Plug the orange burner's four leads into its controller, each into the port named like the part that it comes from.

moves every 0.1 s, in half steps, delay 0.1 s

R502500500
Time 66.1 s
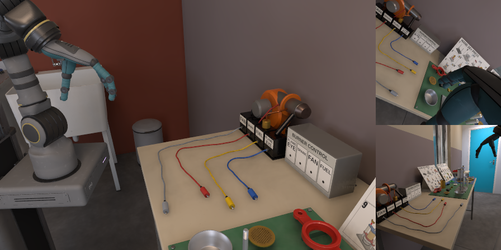C525 R448543387500600500600500498081t513490603i518589604m503590605e380520446

Rm500499500
Ri498500500m500484499
Ri496500500m500463488
Ri496500500m501452468
Ri497500500m502463463
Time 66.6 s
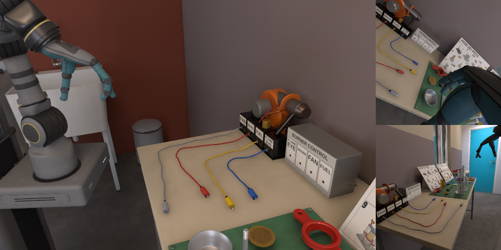C525 R448543388500600500600500498069t513490603i515589604m504554594e380520446

Rm502483472
hold
Rm500498494
Rm500500496
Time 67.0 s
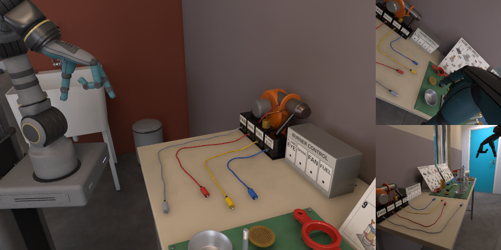C525 R448543388500600500600500498061t513489603i513589604m505537566e380520446

R504502501
R512506505501500504500
R526518516504502509500m500500499
R544530531506502517500
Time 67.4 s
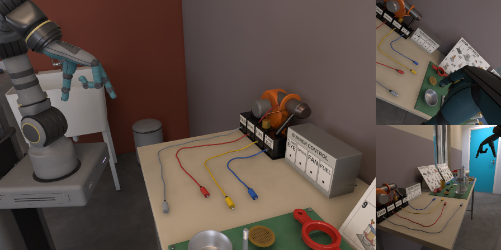C525 R450544388498600500600502498061t513489603i513589604m505537563e381520446

R565546548506504525500
R580558568503506532500e532500488
R592568587499506537500e538500489
R599574608493508539500
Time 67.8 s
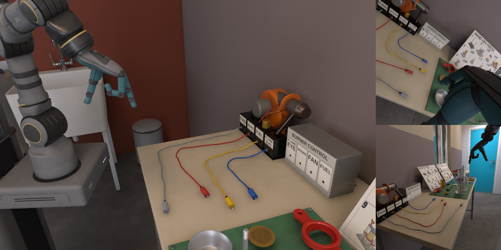C525 R461553398482598503598518496061t513489603i513589604m505537562e386520445

R602578628486508536500
R600580647477508532500
R592580665469506524500
R583576680462502513500e551508541
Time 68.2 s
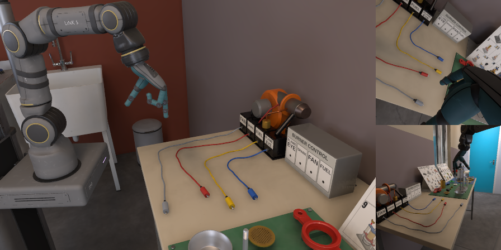C525 R479567425461592491592537487061t513489603i513589604m505537562e395520447

R572570691457498502500
R558564702457494492500
R545560716457490481500
R526550706464486471500e514512569
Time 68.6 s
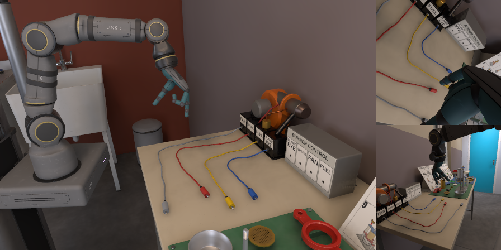C525 R487577453464588470593532481061t513489603i513589604m505537562e402522456

R509544695472482468500e503512567
R495536680480480466500e494512563
R486530659486480468500e490510554
R482522632491482471500e488510544
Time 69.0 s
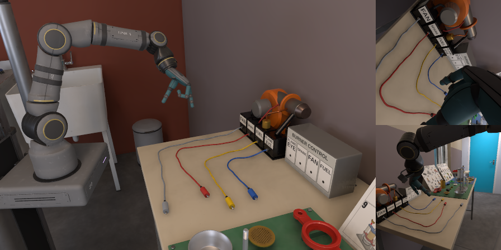C525 R489583484485588455599511488061t513489603i513589604m505537562e402524467

R481516601494484477500e487508534
R485512567498488484500
R492506537
hold
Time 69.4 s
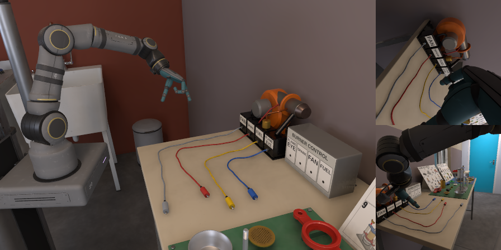C525 R486586498498588452600500496061t513489603i513589604m505537562e401525471

hold
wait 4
R501498496
hold
hold
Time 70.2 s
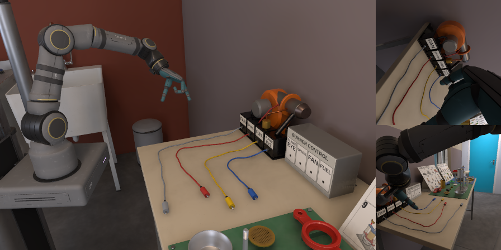C525 R486586498498588452600500496061t513489603i513589604m505537562e401525471

hold
hold
B501498501
B504492503
R501500496 B507483505
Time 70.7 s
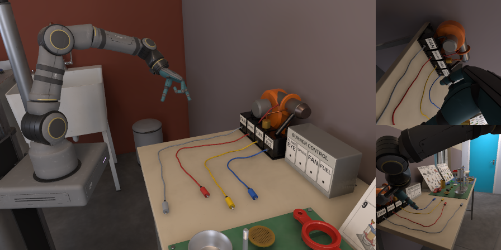C525 R487586497498588452600500497061t513489603i513589604m505537562e401525470

B511475508
B514467511
B518461514
B521454516
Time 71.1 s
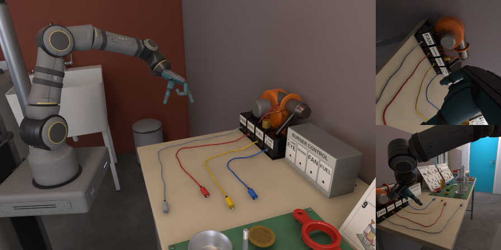C525 R491586486500588452600500500061t513489603i513589604m505537562e406525459

B524448518
B526442520
B528438521
B529434522
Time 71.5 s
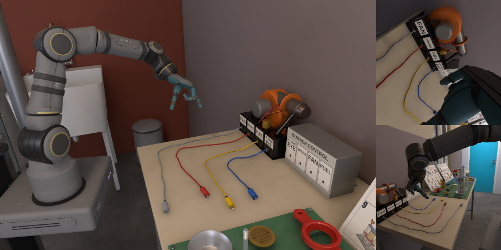C525 R498586472502588452600500505061t513489603i513589604m505537562e415525438

B531432523
B532430524
B532430525
B531430524
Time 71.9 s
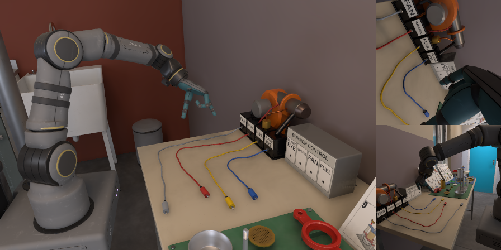C525 R510586450506588453599500512061t513489603i513589604m505537562e428525413

B531432524
B530434523
B529437522
B527441520
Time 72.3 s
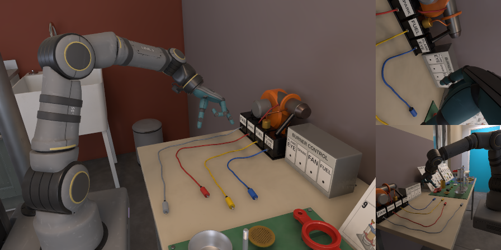C525 R521586433509588453598500518061t513489603i513589604m505537562e442525390

B524446518
B521452516
B518459514
B515466512
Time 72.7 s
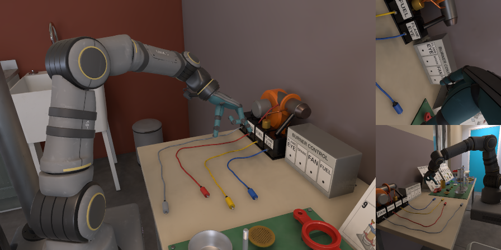C525 R529586422511588453598500522061t513489603i513589604m505537562e454525374

B512474509
B508481506
B505490503
hold
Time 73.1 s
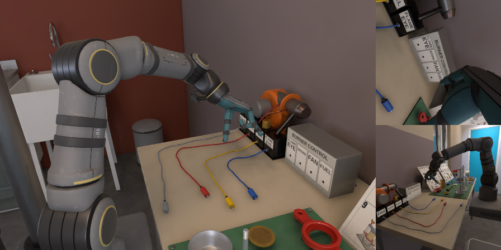C525 R534586416511588454597500524061t513489603i513589604m505537562e459525367

hold
hold
R501498498
hold
hold
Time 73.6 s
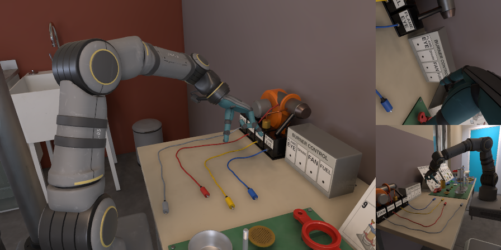C525 R534586417511588454597500524061t513489603i513589604m505537562e459525367

R501504498
R501516498e500516500
R501534498e500534500
R502552500e500550500
R500564500e500556502
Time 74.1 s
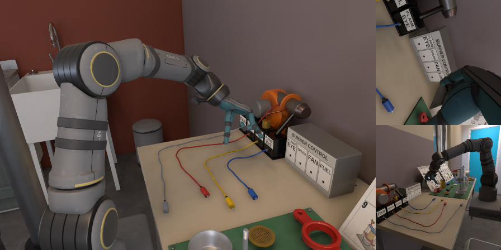C525 R534589417511588454597500524061t513489603i513589604m505537562e459529367

R502564500e500556502
R501558498e500554500
R501554498e500554500
R501548498e500554498
